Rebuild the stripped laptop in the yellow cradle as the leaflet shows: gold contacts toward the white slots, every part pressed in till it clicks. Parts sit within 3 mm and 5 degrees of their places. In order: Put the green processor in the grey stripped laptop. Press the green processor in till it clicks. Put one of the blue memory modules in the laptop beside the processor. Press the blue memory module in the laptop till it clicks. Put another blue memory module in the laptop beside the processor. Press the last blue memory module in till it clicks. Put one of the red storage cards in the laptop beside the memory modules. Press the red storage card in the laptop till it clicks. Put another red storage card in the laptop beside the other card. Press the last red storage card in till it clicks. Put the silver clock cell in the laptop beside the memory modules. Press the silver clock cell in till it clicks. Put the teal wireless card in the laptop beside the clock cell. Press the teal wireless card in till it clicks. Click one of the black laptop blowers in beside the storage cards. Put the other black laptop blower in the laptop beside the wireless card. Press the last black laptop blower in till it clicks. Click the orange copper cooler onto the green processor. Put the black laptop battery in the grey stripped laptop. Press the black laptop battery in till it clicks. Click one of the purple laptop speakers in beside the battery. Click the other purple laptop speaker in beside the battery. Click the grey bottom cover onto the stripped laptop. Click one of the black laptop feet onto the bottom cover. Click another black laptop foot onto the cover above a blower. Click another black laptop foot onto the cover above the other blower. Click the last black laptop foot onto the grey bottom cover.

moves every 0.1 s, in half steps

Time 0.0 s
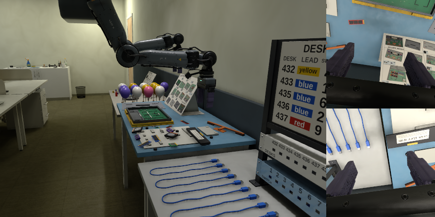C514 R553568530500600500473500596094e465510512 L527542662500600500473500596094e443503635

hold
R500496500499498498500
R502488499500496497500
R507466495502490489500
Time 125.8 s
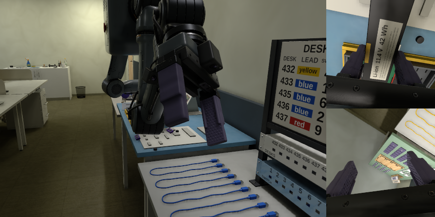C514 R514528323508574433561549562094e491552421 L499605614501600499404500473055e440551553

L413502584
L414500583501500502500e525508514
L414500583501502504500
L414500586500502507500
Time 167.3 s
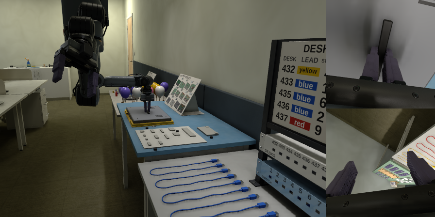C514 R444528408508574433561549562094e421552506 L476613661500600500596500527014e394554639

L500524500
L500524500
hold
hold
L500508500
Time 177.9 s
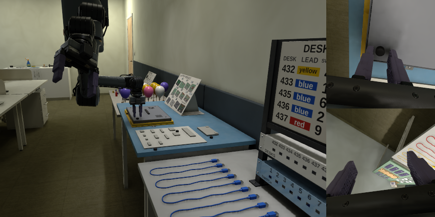C514 R444528408508574433561549562094e421552506 L463609618501600500596500527030e380553637

L500486500
hold
L500500500
hold
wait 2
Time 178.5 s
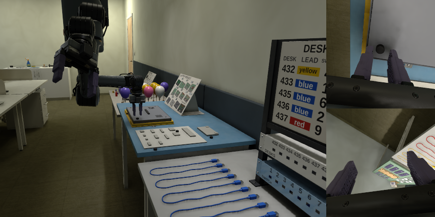C514 R444528408508574433561549562094e421552506 L463607618500600500596500527030e379553635

B503497500
B511491500
B522482500
B533474500
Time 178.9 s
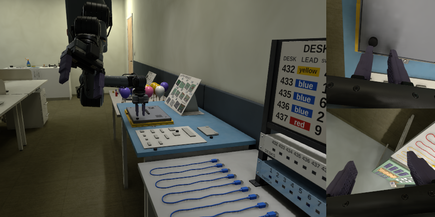C514 R451528405508574433561549562094e427552503 L470607615500600500596500527030e385553633

B540468500
B545465500
B546464500
B543466499
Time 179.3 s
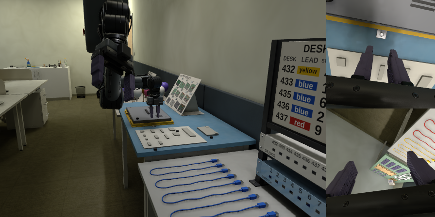C514 R475528395508574433561549562094e449552494 L494607605501600500596499527030e407553623

B537470499
B529477500
B519485500
hold
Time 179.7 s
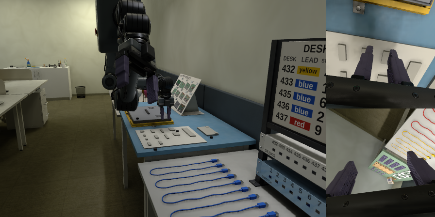C514 R488528389508574433561549562094e465552487 L508607599501600500596499526030e423553617

hold
hold
hold
hold
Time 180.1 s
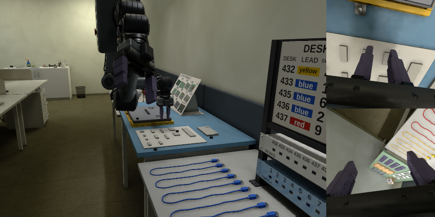C514 R487528389508574433561549562094e465552487 L507607600501600500596500526030e423553617

hold
hold
L505500497
L513500488
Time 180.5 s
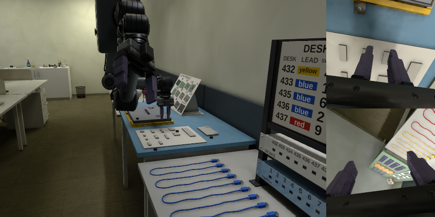C514 R487528389508574433561549562094e465552487 L507607599500600500596500526030e423553617

L531500471
L546502455
L561502444500498500500
L564506442
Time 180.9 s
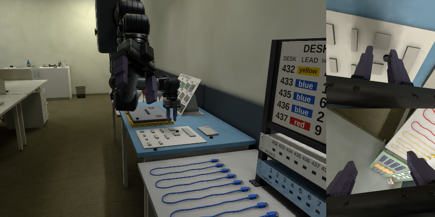C514 R487528389508574433561549562094e465552487 L518608589500600500596500527030e435554616

L551514451
L534522466
L516522484
L505514497
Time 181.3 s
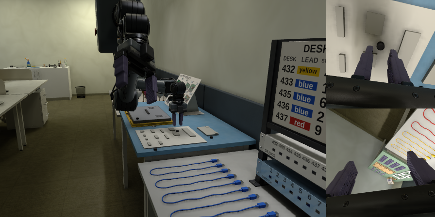C514 R487528389508574433561549562094e465552487 L525612583500600500596500527030e446553618

L500506500
hold
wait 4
L498500501
hold
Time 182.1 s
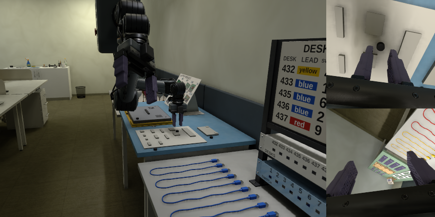C514 R487528389508574433561549562094e465552487 L524612583500600500596500527030e446553619

hold
hold
L500506500
L500512500
L500522500
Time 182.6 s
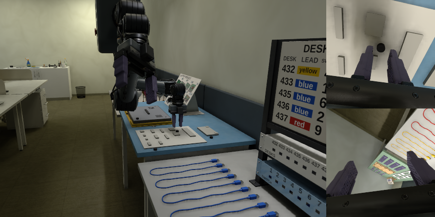C514 R487528389508574433561549562094e465552487 L524614583500600500596500527030e446553619

L501530502
L501532502
L500528500
L499518498
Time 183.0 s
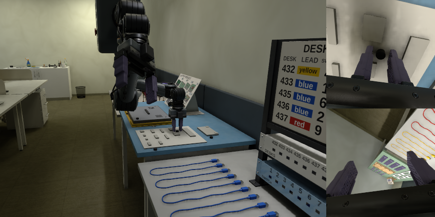C514 R487528389508574433561549562094e465552487 L524621583500600500596500527030e449553623

L500508500
hold
hold
L500500500501500502484
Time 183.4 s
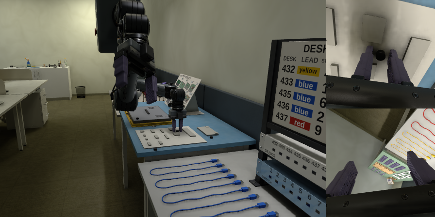C514 R487528389508574433561549562094e465552487 L524621583500600500596500527030e449553624

hold
hold
hold
hold
hold
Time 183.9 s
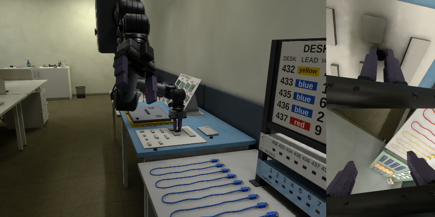C514 R487528389508574433561549562094e465552487 L525621583500600501596500527017e449553624

L500492500500500500495
L498478504
L493456515
L489436533
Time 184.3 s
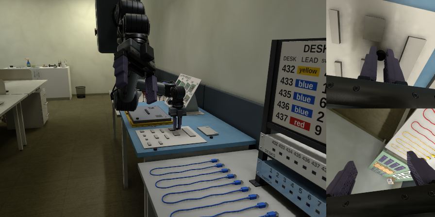C514 R487528389508574433561549562094e465552487 L524616584500600500596500527017e446554621

L478438562500500500500
L469450591500500500500
L462472611
L459492618
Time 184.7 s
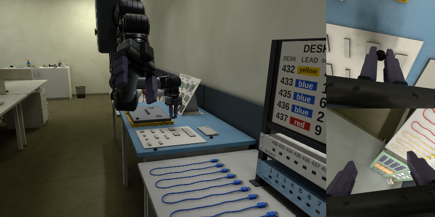C514 R487528389508574433561549562094e465552487 L518605602500600499596500527017e433553613

L461500617
L462500611
L468502592
L476504569
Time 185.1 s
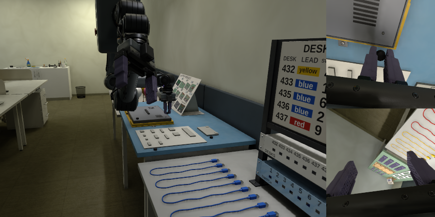C514 R487528389508574433561549562094e465552487 L510605626500600500596500527017e427552609

L488506541
L496508518
L499506506
hold
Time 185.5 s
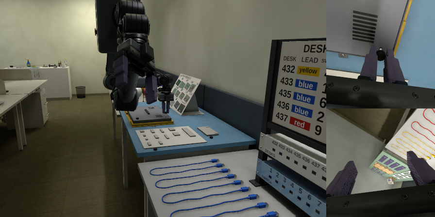C514 R487528389508574433561549562094e465552487 L508606631500600500596500527017e427552610

hold
L500504500500500500490
L500506500
L502512499502502499500
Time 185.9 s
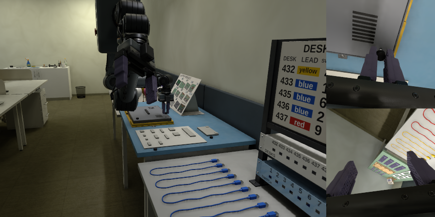C514 R487528389508574433561549562094e465552487 L508607631500600500596500527017e426552610

L502518499
L500518500
L500516500500500500500
L502516499
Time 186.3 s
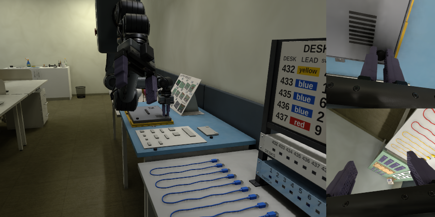C514 R487528389508574433561549562094e465552487 L508611631500600501596499526017e425553616

L500514500
L500508500
L500504500
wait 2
L500508500
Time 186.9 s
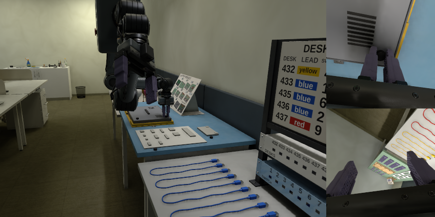C514 R487528389508574433561549562094e465552487 L508613631500600501596499526017e425553618

L500512500
L500514500
L500516500
L500516500
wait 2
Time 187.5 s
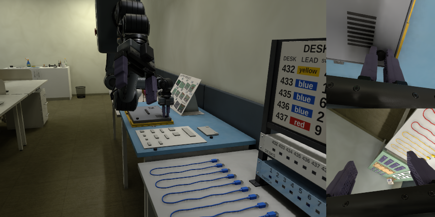C514 R487528389508574433561549562094e465552487 L508613631500600501596500526017e425553618

L500506500
L500498500
L500496500
hold
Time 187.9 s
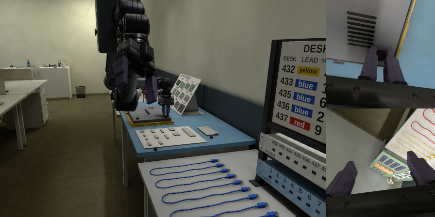C514 R487528389508574433561549562094e465552487 L508613631500600501596499526017e425553618

hold
hold
L500498500500500500510
L500500500500500500508
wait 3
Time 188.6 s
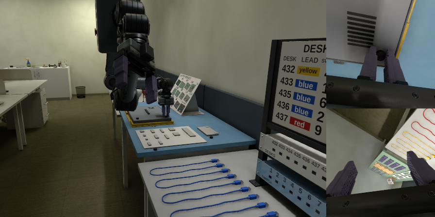C514 R487528389508574433561549562094e465552487 L508613631500600501596499526025e425553618

hold
hold
hold
L500488500500500500505
L500478500498500501500
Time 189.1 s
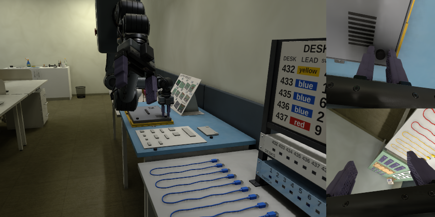C514 R487528389508574433561549562094e465552487 L508611631500600501596500526025e425553617

L502474499
L500476500e514496465
L498486501
L500496500
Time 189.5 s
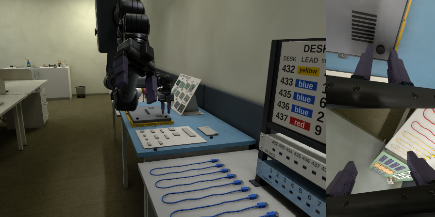C514 R487528389508574433561549562094e465552487 L508607631500600500596500526030e427552610

L500500500500500500500
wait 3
B500497500
B502486500
B505471500
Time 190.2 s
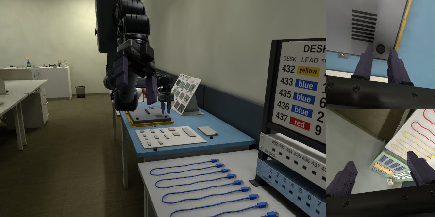C514 R487529389508574433561549562094e466552485 L508607631500600500596500526030e428552608

B508458500
B510449500
B511445500
B510447499
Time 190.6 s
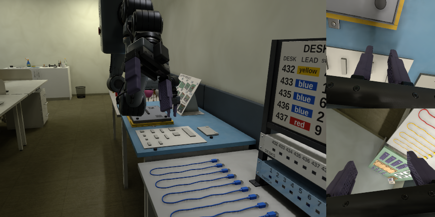C514 R498528368508574433561549562094e475552466 L519607610500600500596500526030e438552588

B508454499
B506464500
B504478500
hold
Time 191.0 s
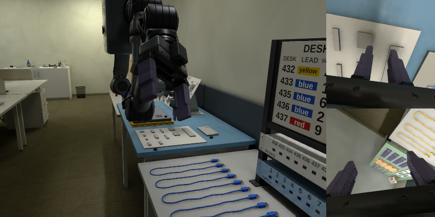C514 R505528352508574433561549562094e482552451 L526607594500600500596500526030e445553573

hold
hold
hold
hold
